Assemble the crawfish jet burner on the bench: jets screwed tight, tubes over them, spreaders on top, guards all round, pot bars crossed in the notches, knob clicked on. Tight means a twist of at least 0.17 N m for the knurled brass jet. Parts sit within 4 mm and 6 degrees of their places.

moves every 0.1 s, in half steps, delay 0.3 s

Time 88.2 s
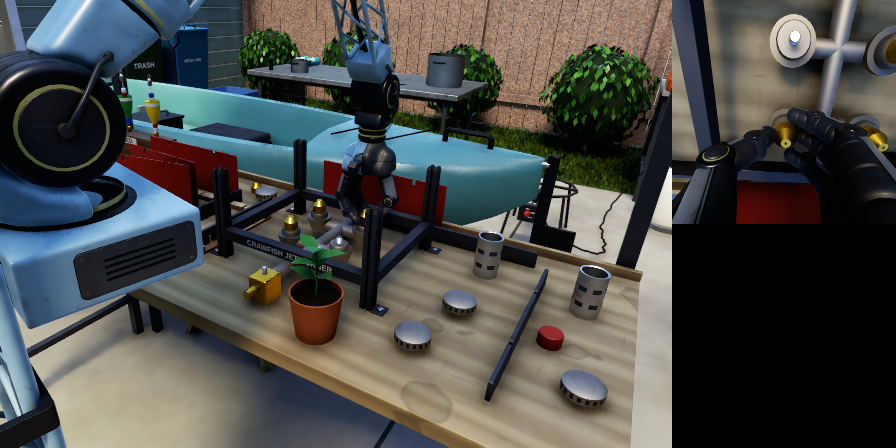C525 R520613506500600501426499567023t500478676i530512676m500524679r470511676e482448451

R496502499497610501500
R494502500497610501500
R494502500500610500500e447506544
R494502500500608500500
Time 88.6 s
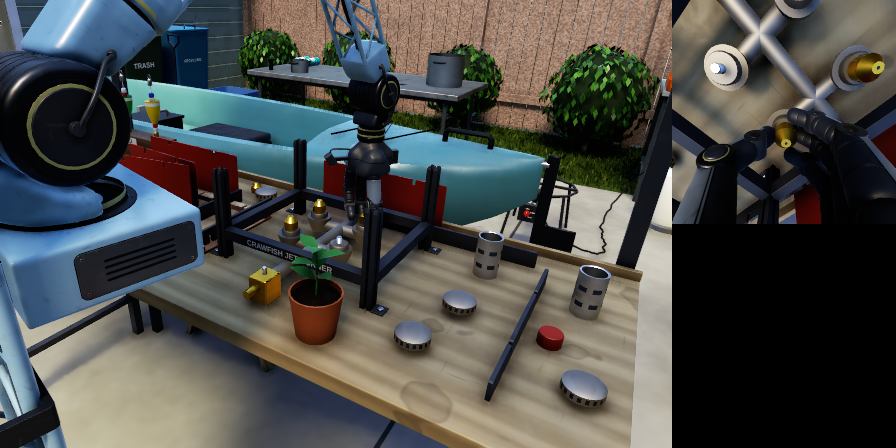C525 R520614506500600501509499600023t500478676i530512676m500524679r470511676e473448459

R493502502497608501500
R495502502497608501500
R495502502499606502500
R495502502499604502500
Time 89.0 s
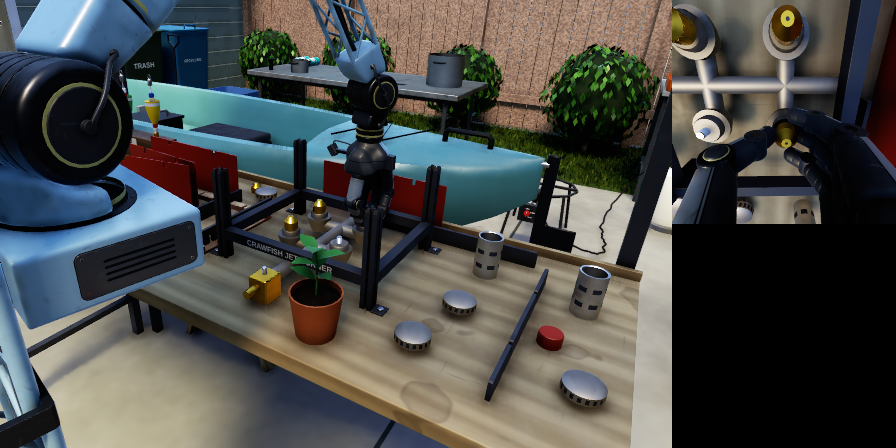C525 R519614506500600501579499561023t500478676i530512676m500525679r470511676e463449467

R496502505499604502500
R496502505499602502500
R498502506499600502500e455526540
R499502504499598502500
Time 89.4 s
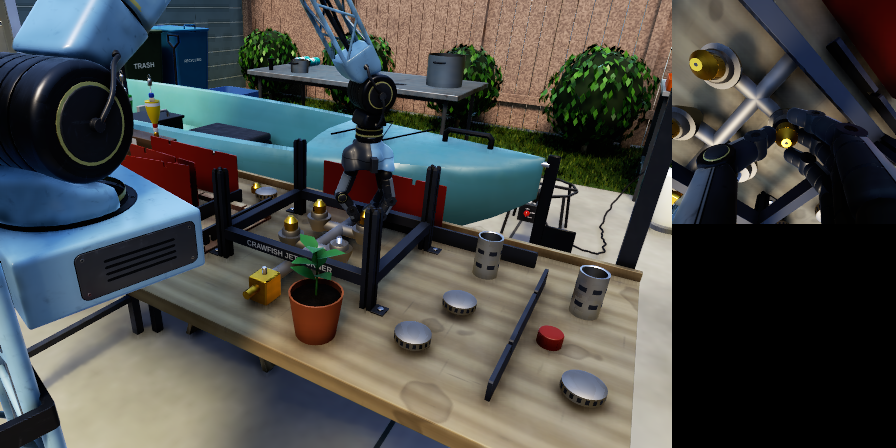C525 R519614507501600501600499497023t500478676i530512676m500525679r470511676e454453475

R499502504499596502500
R499502504501596503500m500481494
R500502504501596503500
R500502504499594502500e464534533
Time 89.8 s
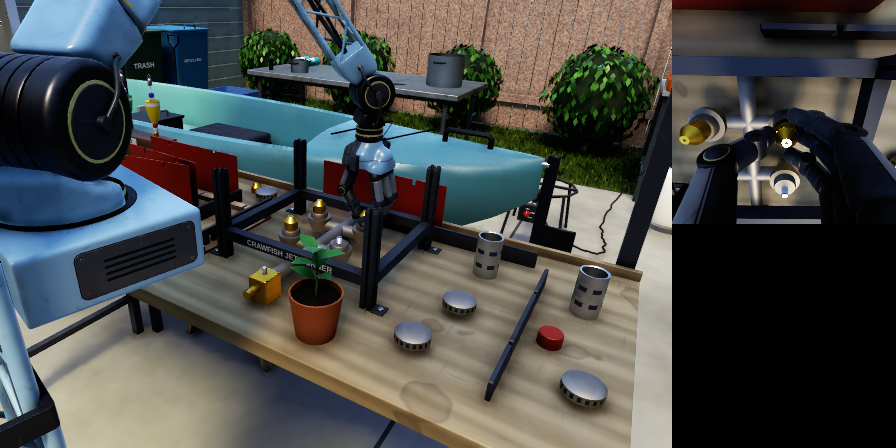C525 R520613507501600500572499430023t500479676i530512676m500525679r470511676e445458483

R501502503499594502500
R501502503502592501500
R502502501502590501500t500505499m500491498e471530525
R502502501501590503500t500499500m500499500
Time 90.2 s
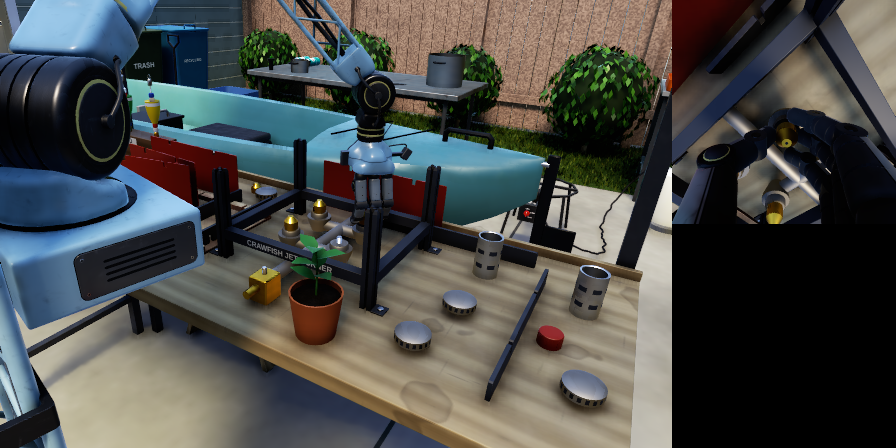C525 R520613507500600500500500400023t500479676i530512676m500525679r470511676e437464489

R502504501499592502500i500501500m500501500r500501500
R503504499500590500500
R501502498500588500500t500499500i500502500m500500499r500502500e475532520
R501502498500580500500t500498500i500502500r500502500
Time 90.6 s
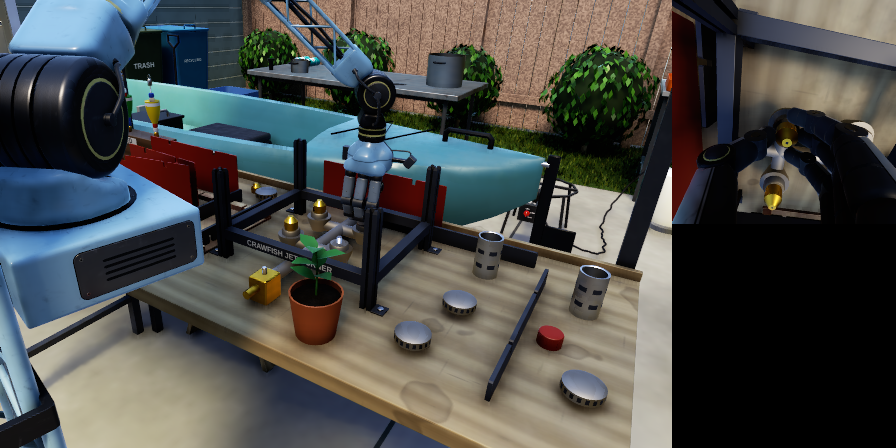C525 R521613507500600500444500417026t500478676i530512676m500527679r470511676e431471495

R501504498500568500500t500495500i500506501m500504500r500506501
R501502498502546501500t500492499i500512501m500506499r500514501
R499502497502520501500t500492499i500513501m500507499r500514501
R501500498t500495500i500510501m500503499r500511501
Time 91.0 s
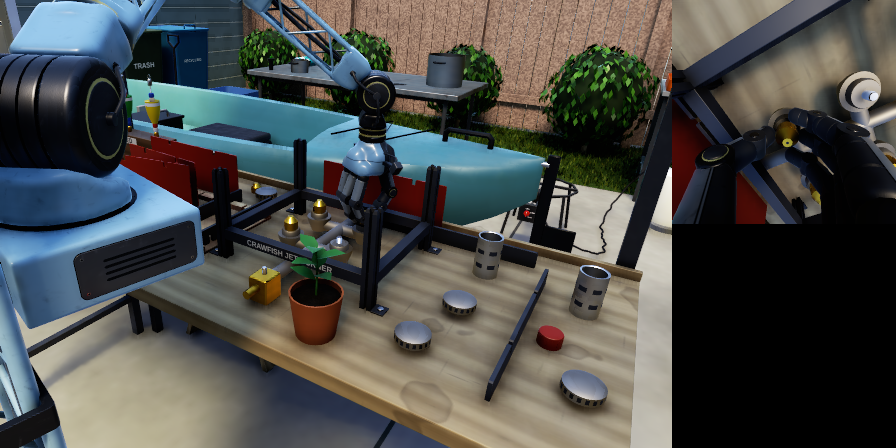C525 R521614507501600500407501463030t500475676i530515676m500529679r470514676e427476498

Ri500506501m500499500
Rm500496501
R498500499500484500500m500496500e497502501
R497500501500460500500
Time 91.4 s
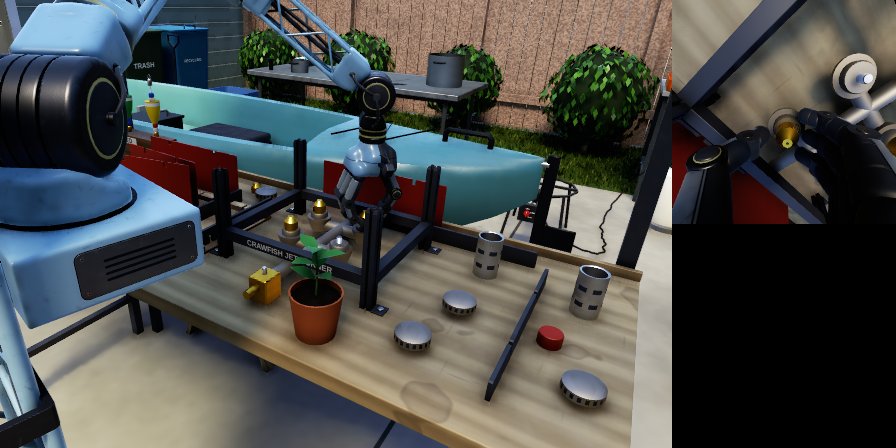C525 R521614507500600501404501472042t500469676i530528677m500534678r470528678e427477498

R497500501498438499500
R498498499500422500500
R498500499500412500500
R498500499501412498500e522472481
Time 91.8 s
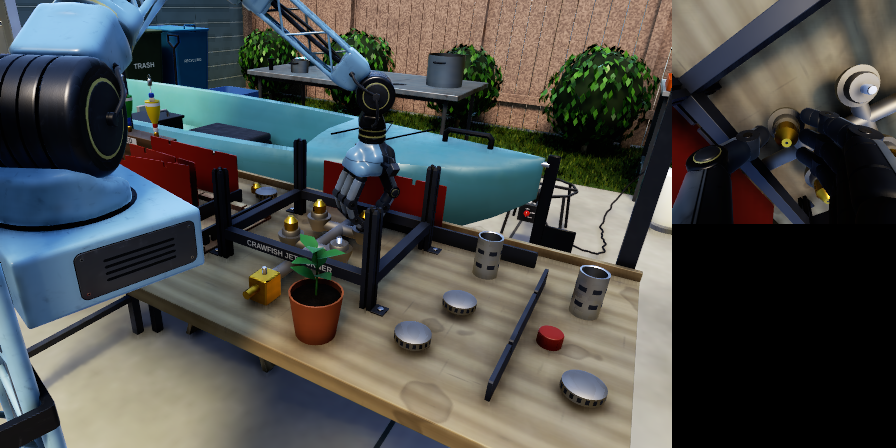C525 R521614507500600500419500441039t500468676i530529678m500531678r470529678e428475497

R498498499501412498500
R496498499500410500500
R498498499500408500500
R501500498500408500500e530474477
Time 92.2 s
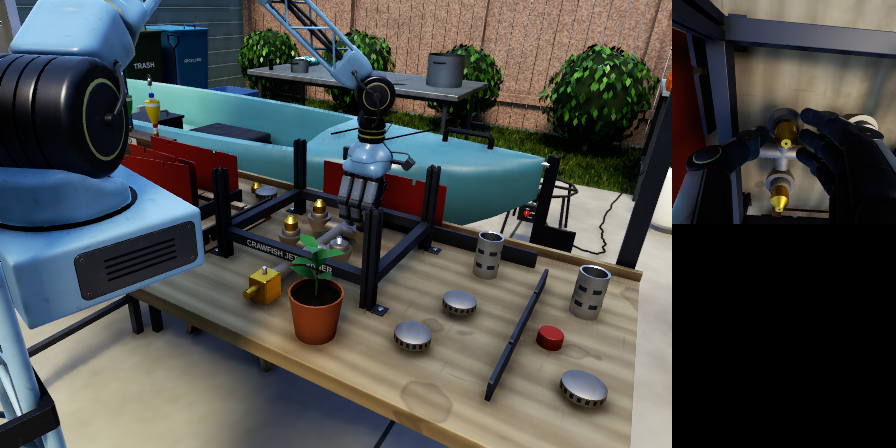C525 R520614507500600500465501406039t500468676i530529678m500531678r470529678e433468493

R500500500500408500500
R497500501500408500500
R500500500501408498500
R498500499503406499500
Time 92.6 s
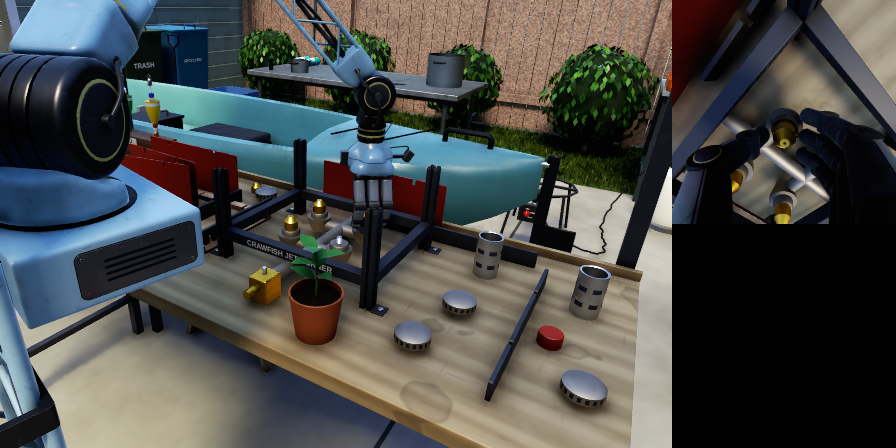C525 R520614507500600500533500406039t500468676i530529678m500531678r470529678e440462487

R500498500500404500500e537476471
R501498498500402500500
R500500500500400500500
R499500497500398500500
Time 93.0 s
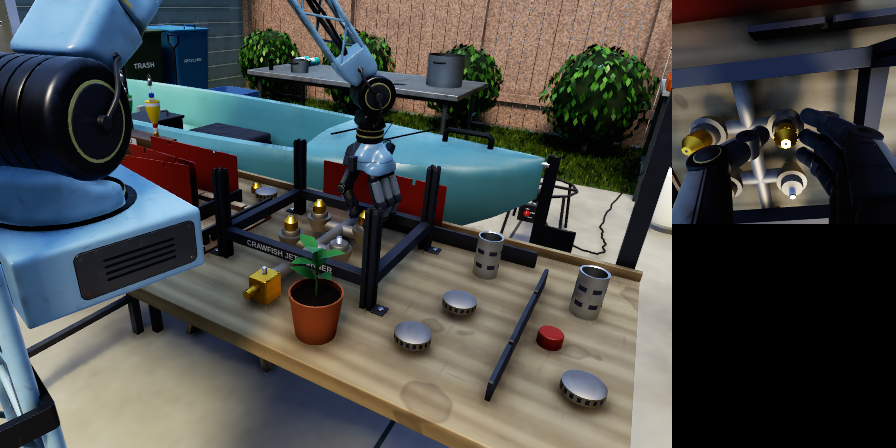C525 R520614507500600500586500450039t500468676i530529678m500531678r470529678e448456481

R501498498500396500500e539484466
R498500499500394500500
R500500500500394500500
R501498498500394500500
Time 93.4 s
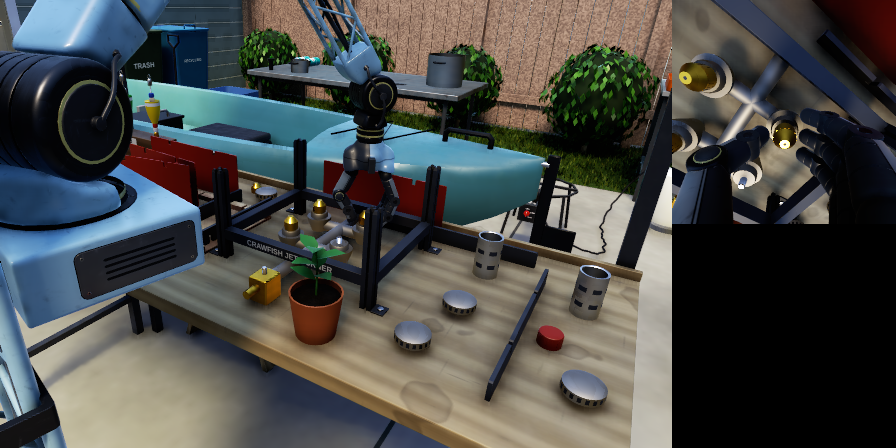C525 R520614507500600500594500533039t500468676i530529678m500531678r470529678e457452474

R501500498502392501500
R500500500502390501500e543490465
R501500498500390500500
R500500500501390498500
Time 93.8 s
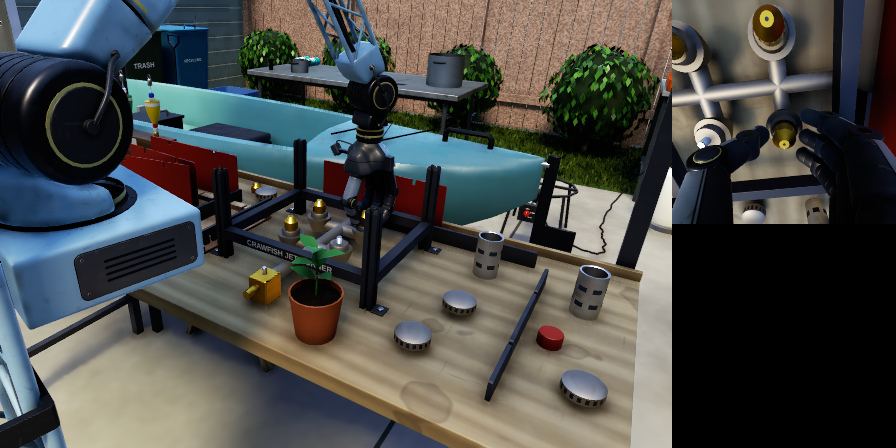C525 R520614506500600500541500591039t500468676i530529678m500531678r470529678e466449465

R501500498500390500500
R501498496500390500500
R503500499500390500500
R500500500500390500500
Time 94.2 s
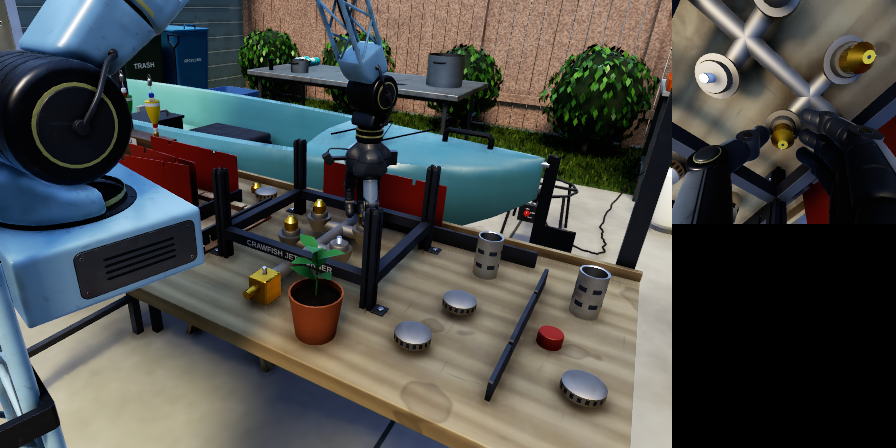C525 R520614506500600500470500595039t500468676i530529678m500531678r470529678e475448458

R500500500500390500500
R500500500500390500500
R502500501500390500500t500502500i500499500m500498500r500499500e539508466
R502500501500390500500t500505500i500496500m500495500r500496500
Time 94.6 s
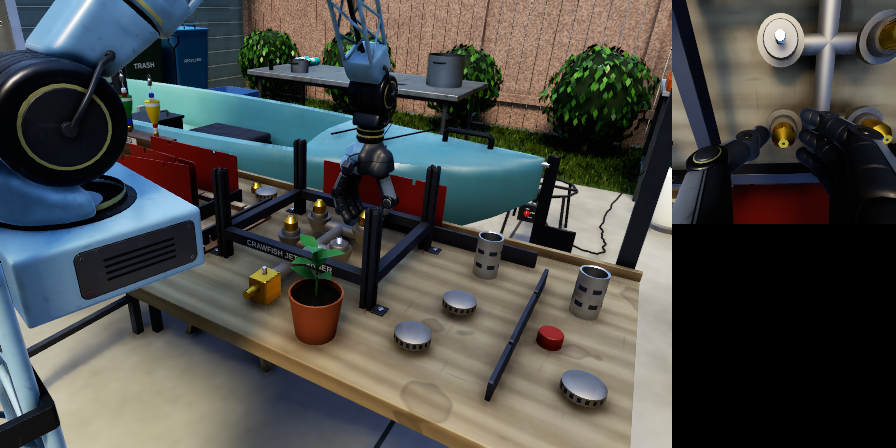C525 R520614506500600500409500542039t500468676i530529678m500531678r470529678e485449450

R500500500500396500500
R500500500502414501500t500504500i500496500m500495500r500496500
R500500500502436501500t500504499i500499500m500498500r500499500
R500500500500466500500t500501500i500499500r500499500
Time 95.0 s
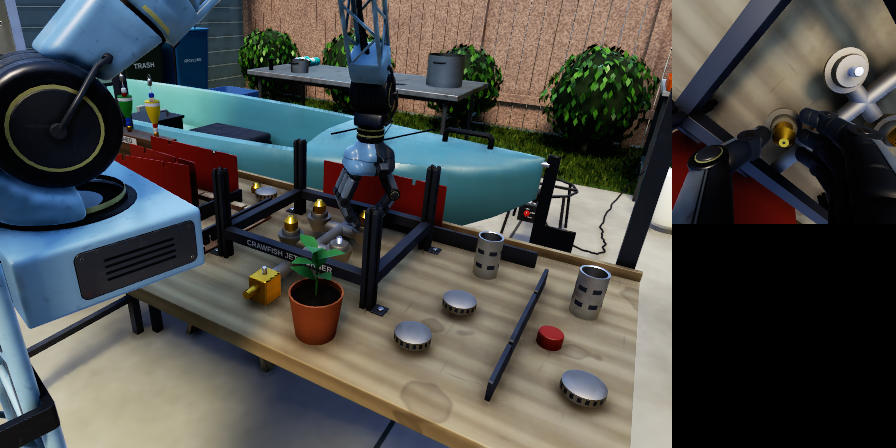C525 R520614506500600500407500462032t500472676i530527678m500527678r470526678e493451442

Rt500502500m500499500
Rt500505499i500498500m500497500r500498500
Rt500508498i500496499m500496499r500496499
R500500500500506500500t500509497i500496499m500495498r500496499
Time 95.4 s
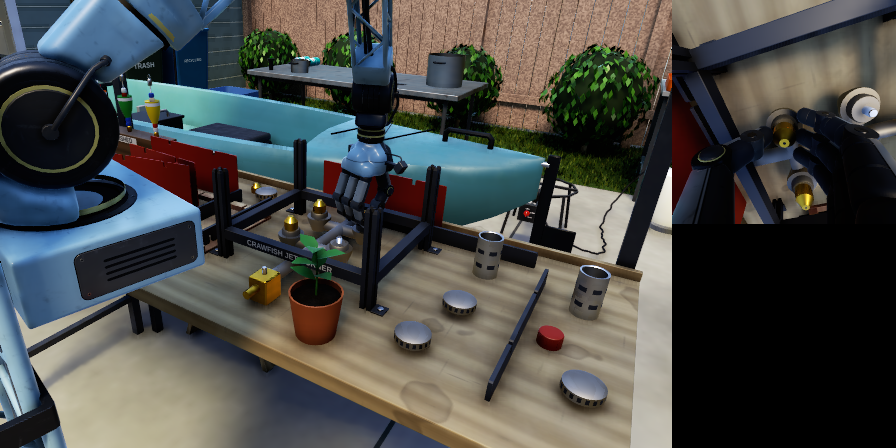C525 R520614506500600500423500437027t500474676i530525678m500525678r470525678e497453439

R500500500500528500500t500511496i500495499m500493498r500495499
R501500498500554500500t500511496i500496499r500496499
R501500498500582500500t500512496i500496499m500490498r500496499
R501498498500602500500i500497499r500497499
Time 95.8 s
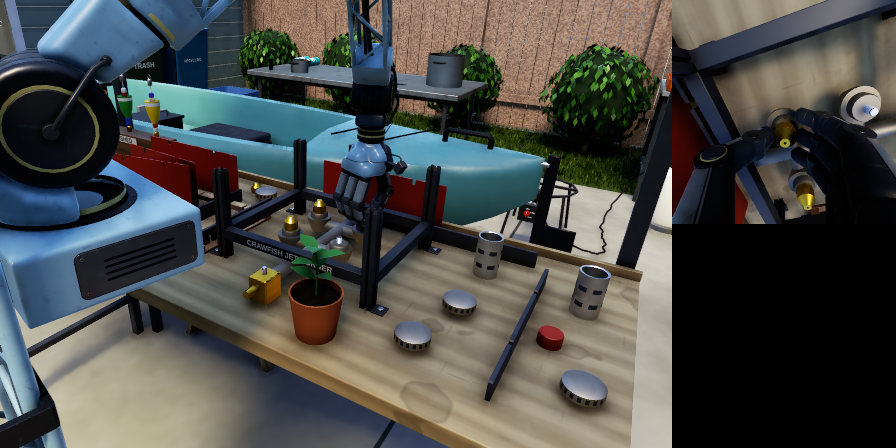C525 R520614507500600500417500444024t500477675i530521677m500524678r470521677e496453440

R501498496500612500500m500489497e451486539
R500500496500612500500i500498500m500488497r500498500
R500500496500610500500
R498500495500610500500t500511496
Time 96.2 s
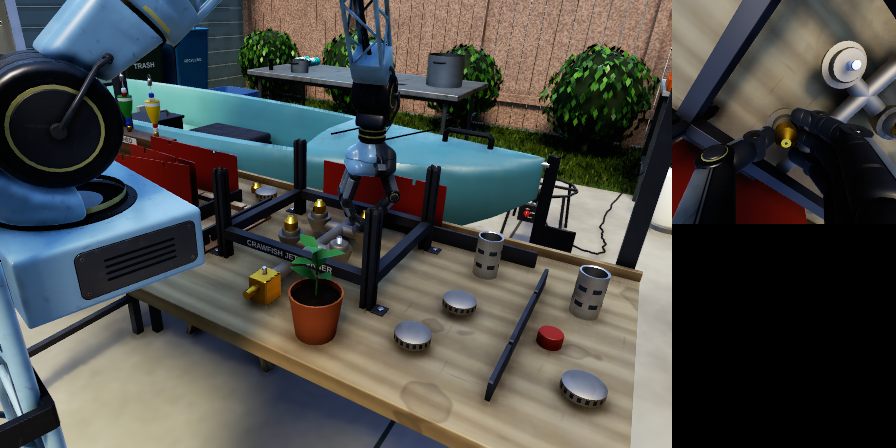C525 R521614506499600500401499511024t500478675i530517676m500525678r470517676e489450446

R497498497498612499500
R494500498498610499500
R494500498498610499500i500499500m500486496r500499500e449498543
R494500498500610500500
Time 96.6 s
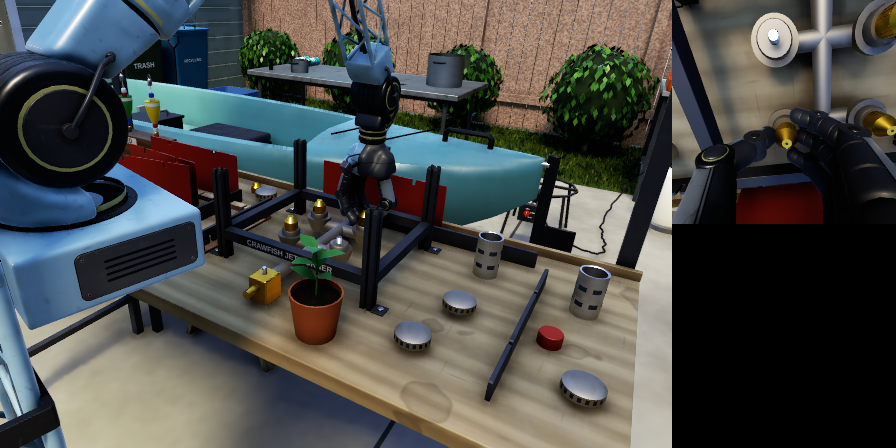C525 R521614506500600501441499581023t500479675i530516676m500526679r470516676e480449454

R494500500500610500500
R493500502497610501500
R493500502497610501500e446510546
R494500504499610502500
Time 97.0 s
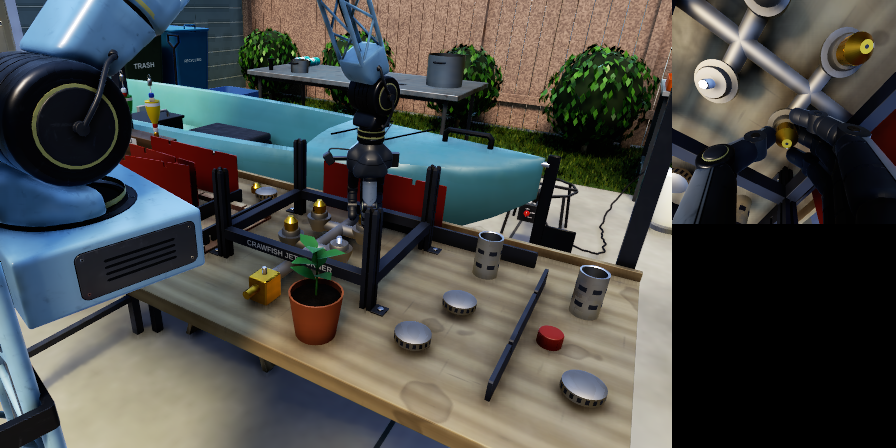C525 R520614505500600501520499598023t500479675i530515676m500526679r470515676e471448461

R494500504499608502500
R496500505499606502500
R496500505497602501500e449518545
R496500505497600501500
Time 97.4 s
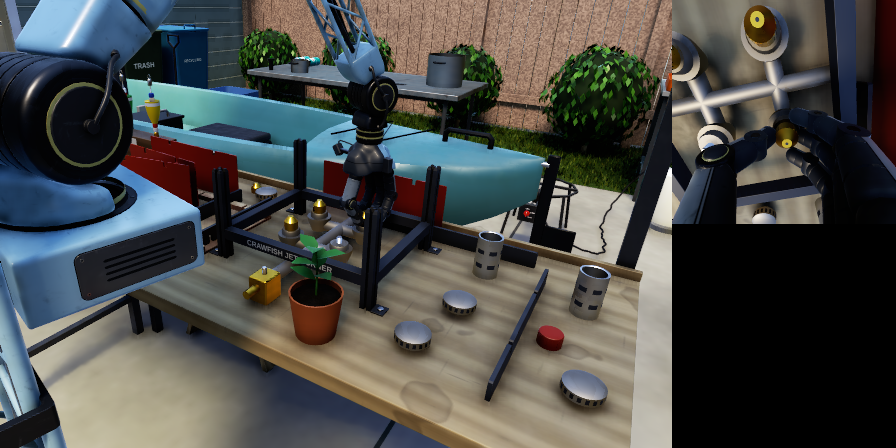C525 R519614506500600501590500543023t500479675i530515676m500526679r470515676e461451470

R498500506499600502500
R500500506499600502500
R500500506499600502500
R500500504499598502500e457528535
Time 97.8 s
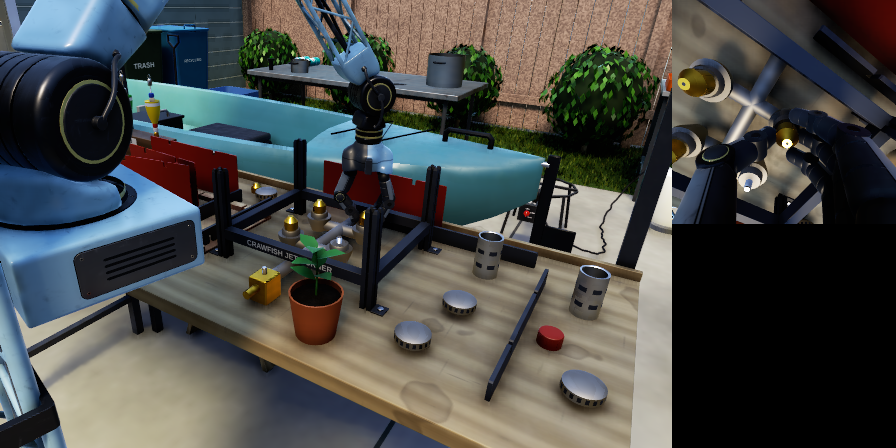C525 R519614507500600501598500478023t500479675i530515676m500526679r470515676e451454478

R500500504499594502500t500510497m500484496
R502500505500592500500
R503500503500592500500
R504500501501592503500e468530528
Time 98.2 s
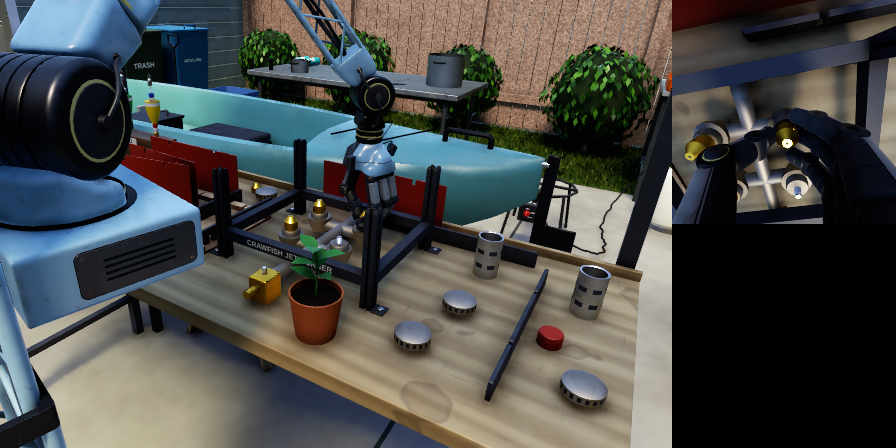C525 R520614507500600500558500419023t500479675i530515676m500526679r470515676e442460485

R504500501501592503500t500511497i500499500m500482495r500499500
R504500501500590500500t500505498m500491498
R503500499500590500500t500500499i500501500m500499500r500501500
R503502499500588500500t500499500m500500499
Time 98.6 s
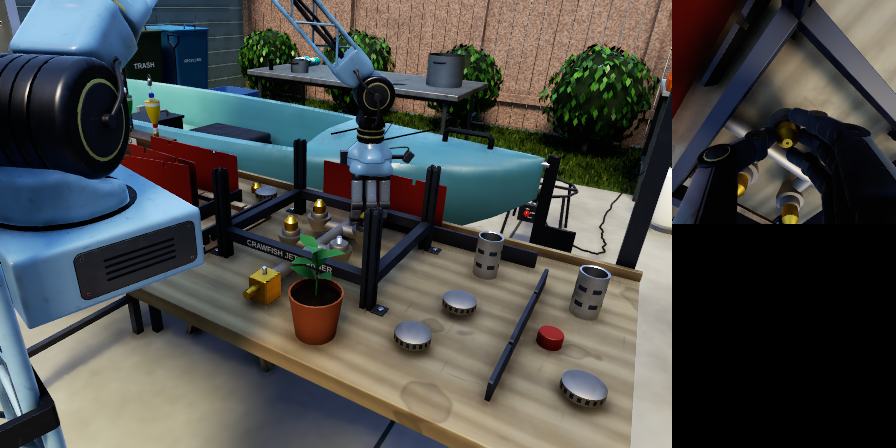C525 R520614508500600500492500400023t500480675i530515676m500527679r470514676e435467491

R503502499501588503500t500499500i500502500m500501500r500502500e477532521
R503502497501588503500i500502500r500502500
R501502496500582500500t500499500i500502500m500501500r500502500
R501500496500572500500t500495499i500506500m500504499r500506500
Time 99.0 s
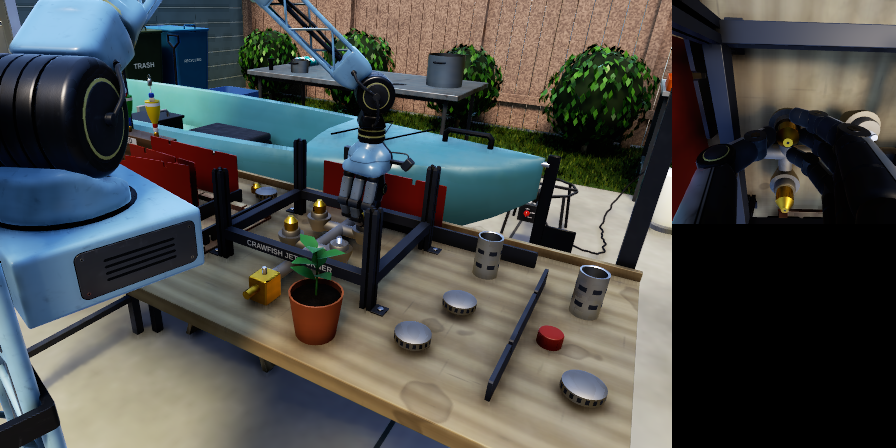C525 R521614507500600500432500426027t500478676i530515676m500529679r470515676e430473496

R501500498500550500500t500491500i500511501m500507499r500511501
R501500498500522500500t500491500i500511502m500505499r500511502
Rm500501500
Ri500504501m500497500r500504501
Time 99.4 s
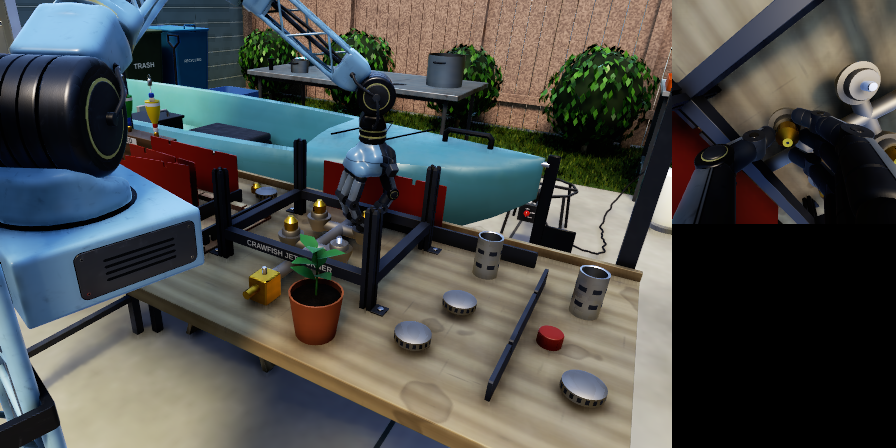C525 R521614507500600501405500470035t500474675i530522676m500532679r470521676e426477499

Rm500496500
R500502500500488500500m500496500e499502502
R497500501500464500500m500498500r500501500
R496500500500440500500i500501500
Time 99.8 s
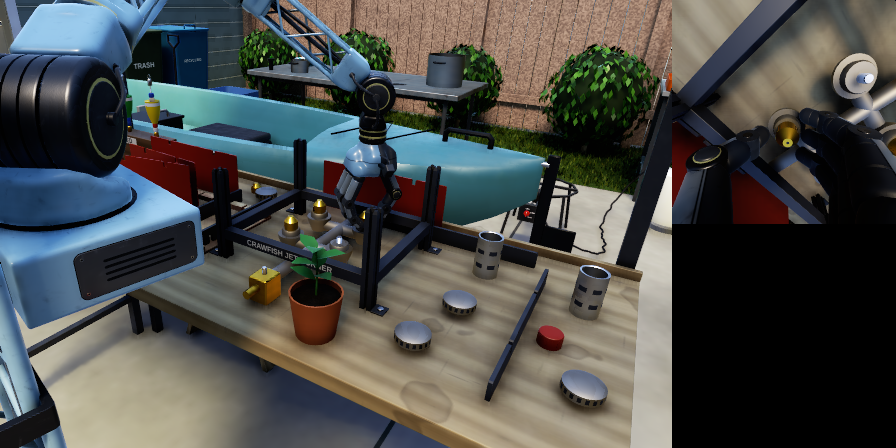C525 R521614507500600501404501471040t500468676i530529678m500532678r470529678e426477499

R496498499500424500500
R498500499500416500500e519474484
R498498499501414498500
R498500499501414498500
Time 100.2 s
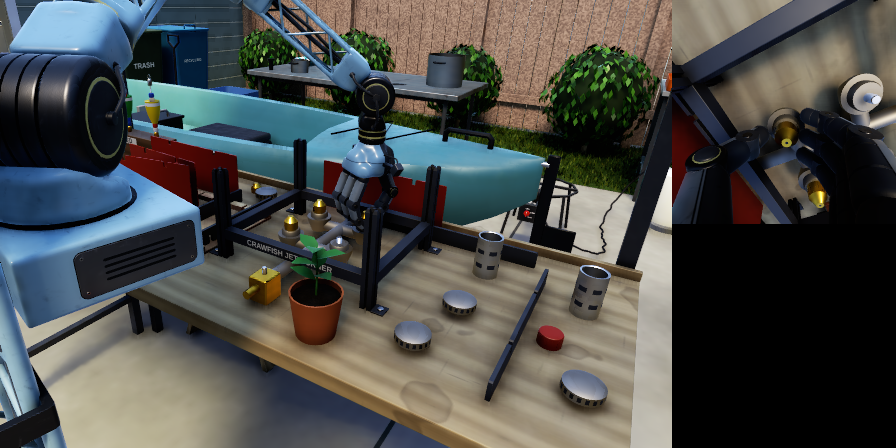C525 R520614507500600501423500437039t500468676i530530678m500530678r470530678e429474497

R498498499500412500500
R500500500500410500500e528474478
R500500500500408500500
R498500499500408500500
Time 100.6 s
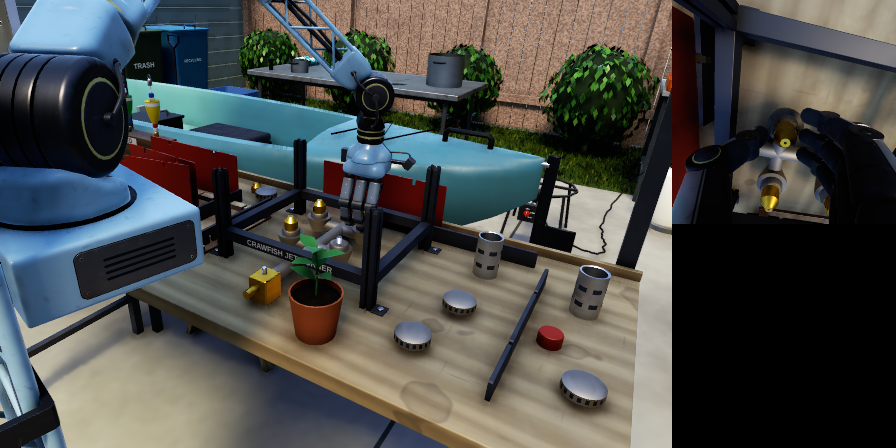C525 R520614507500600500486500401039t500468676i530530678m500530678r470530678e434468492

R501498498501406498500
R500498500501406498500e532472472
R497498501500406500500
R497500501500404500500
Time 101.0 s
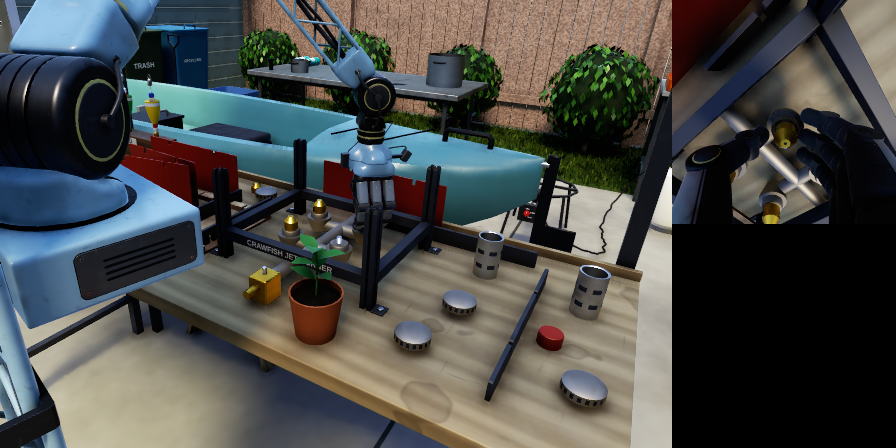C525 R520614507500600500545500411039t500468676i530530678m500530678r470530678e441462487

R501500498500402500500e537478469
R501498498500400500500
R500498500500400500500
R500500500502400501500
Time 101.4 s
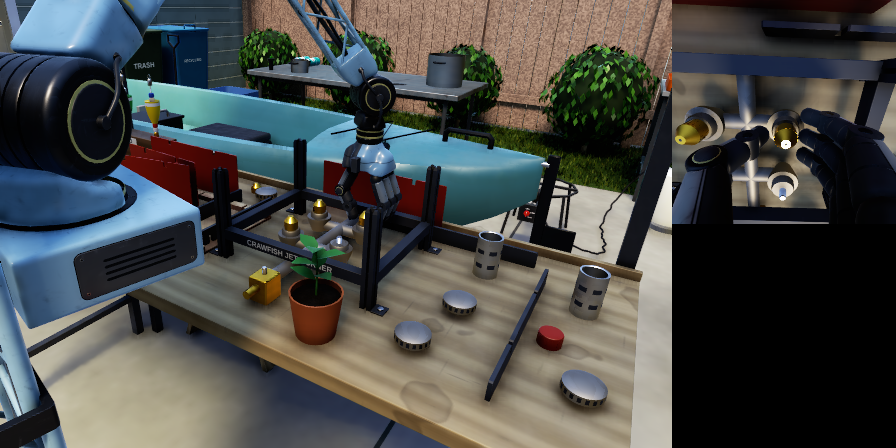C525 R520615507500600500593500463039t500468676i530530678m500530678r470530678e449456480

R499500497502398501500e541482466
R499500497500396500500
R498498499500396500500
R500498500500396500500
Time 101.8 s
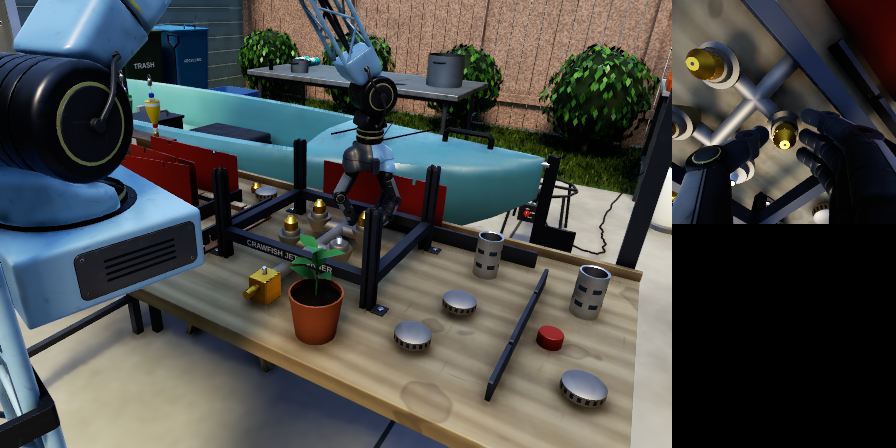C525 R520615506500600501593500537039t500468676i530530678m500530678r470530678e458452473

R503500499500396500500
R500500500500396500500
R500500500501396498500
R501500498500396500500
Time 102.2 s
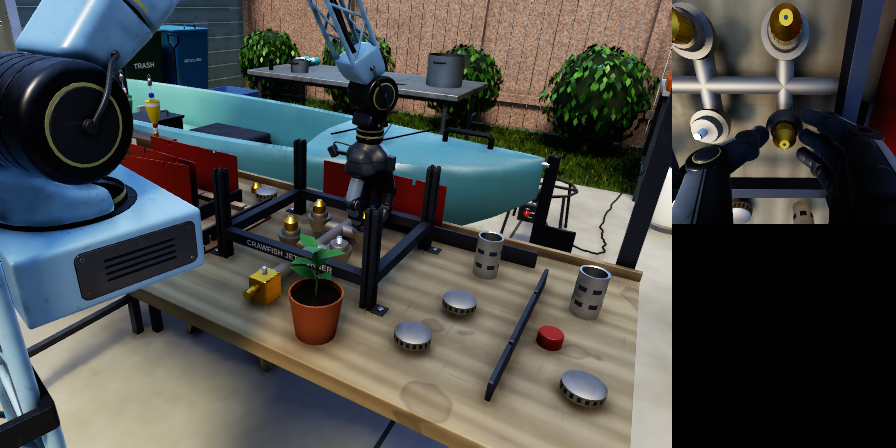C525 R520615506500600500539500592039t500468676i530530678m500530678r470530678e467450465

R501500498500396500500
R503500499500398500500e539498466
R501500498500398500500
R500500500500396500500
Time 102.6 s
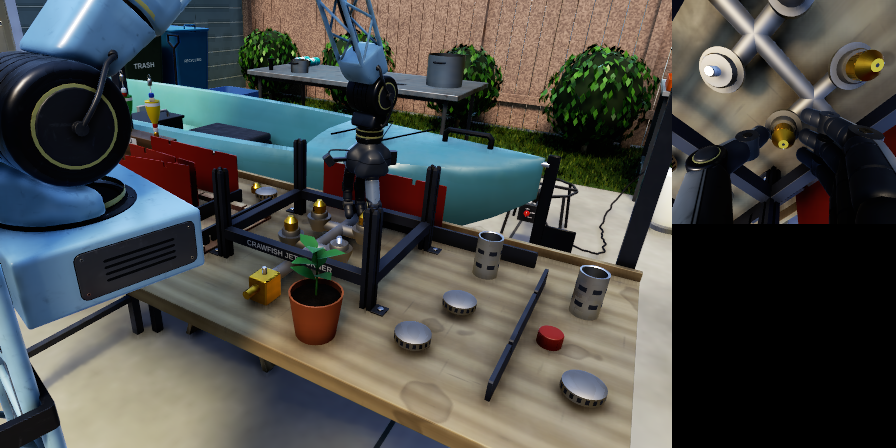C525 R520615506500600500462500593039t500468676i530530678m500530678r470530678e476449458

R500500500500396500500
R503500499500396500500e539506466
R500498500500396500500i500499500m500498500r500499500
R499498502500396500500t500504500i500496500m500495500r500496500
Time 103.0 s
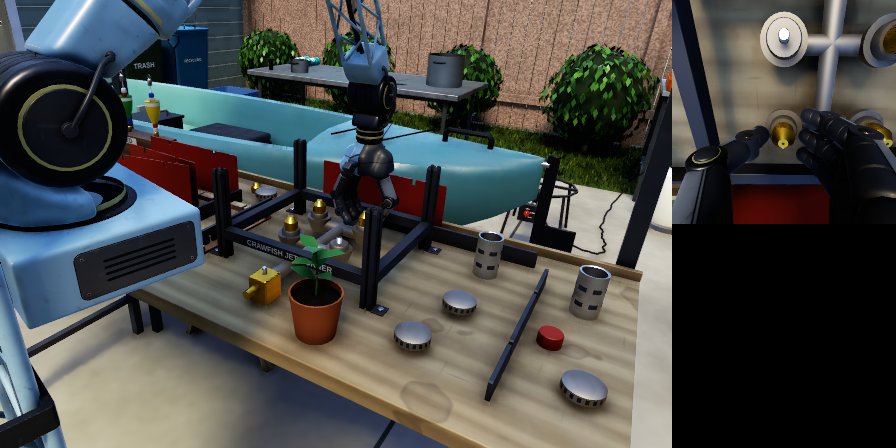C525 R520615506500600500408500540039t500468676i530530678m500530678r470530678e484449450

R502500501500398500500i500495500m500495500r500495500
R503500499500412500500t500504500i500495500m500496500r500495500
R500500500500432500500t500501500i500499500m500499500r500499500
R498500499500462500500t500507498i500497499m500495499r500497499
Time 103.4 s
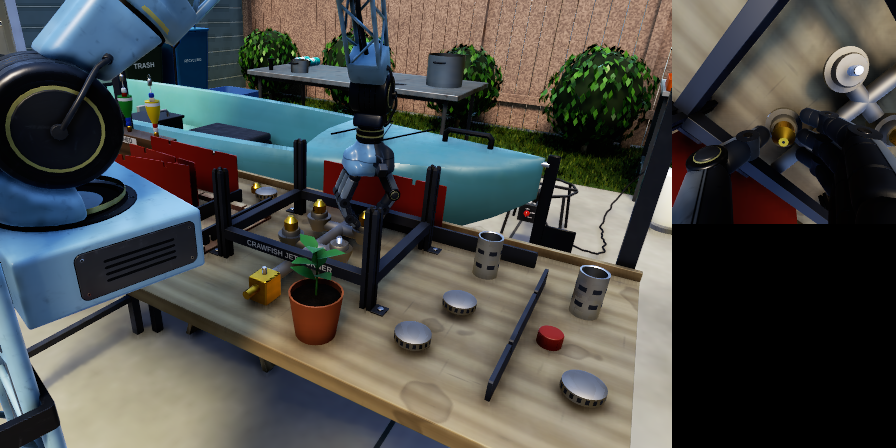C525 R520614506500600500407500463033t500470676i530527678m500527678r470527678e493451443

R500500500502486501500t500513496i500494498m500492498r500494498
R500500500t500514495i500493498m500491497r500493498
Rt500508498i500496499m500493498r500496499
R498500499500502500500i500499500r500499500
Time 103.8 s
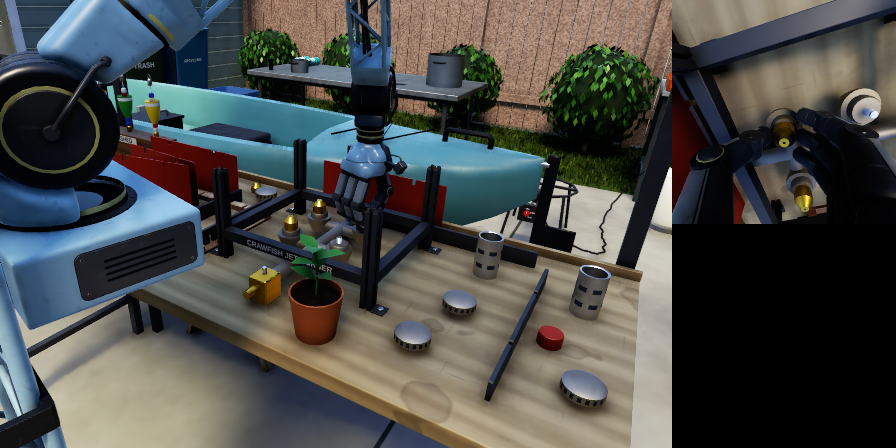C525 R520614506500600500424501435025t500475675i530523677m500524678r470522677e497453439

R500500500500520500500t500513495i500496499m500489497r500496499
R500500500500544500500t500520492i500493498m500486496r500493498
R503500499500572500500t500520492m500485495e467488530
R503498499500592500500t500520492i500495499m500483495r500495499
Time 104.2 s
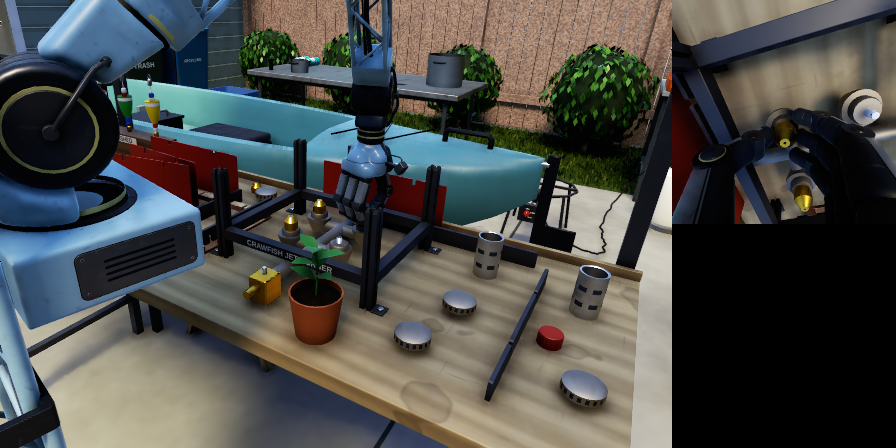C525 R520615507500600501421500439024t500477674i530518676m500524678r470518676e497453439

R501498496500604500500i500496499m500481494r500496499
R501498496500606500500m500480494
R500498496500606500500t500519493i500498500m500479494r500498500
R498498495500606500500
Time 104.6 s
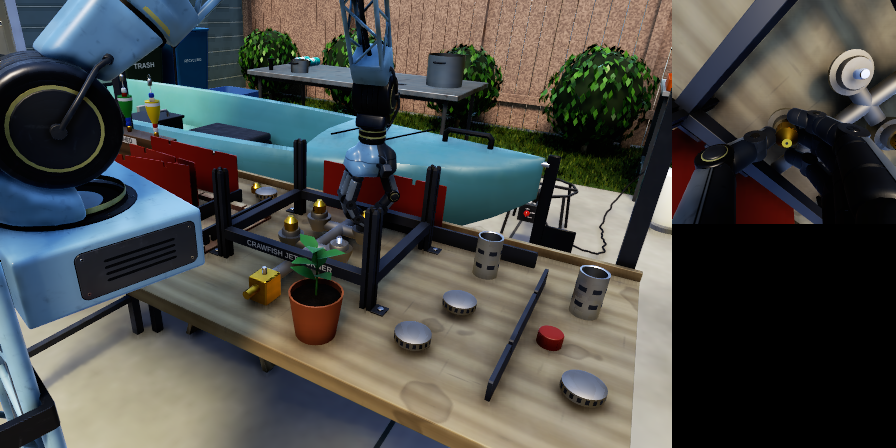C525 R521615506500600500400500498023t500479674i530511674m500526678r470511674e490451446

R497498497498604499500
R495500496498604499500t500519492i500498500m500477493r500498500e447494544
R494500498498604499500
R494500500498604499500t500519492m500475493
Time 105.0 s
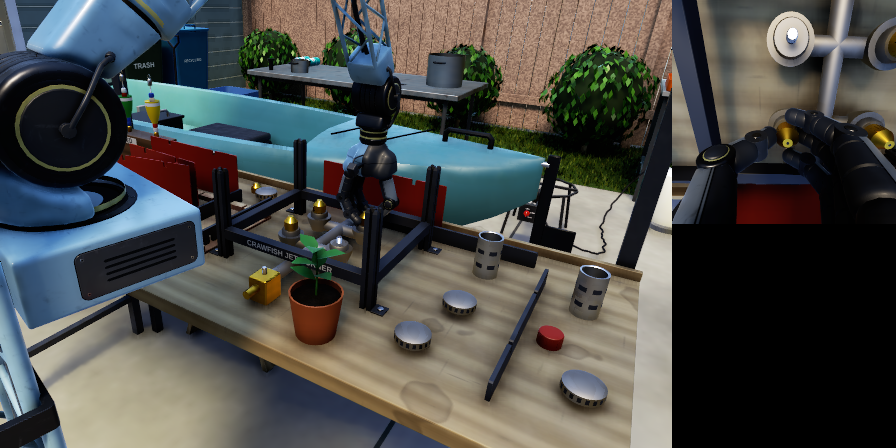C525 R521615505499600501428499569023t500480674i530509674m500527679r470509674e482449452

R494500500498604499500
R493500502498604499500
R493500502498604499500
R495500502497604501500
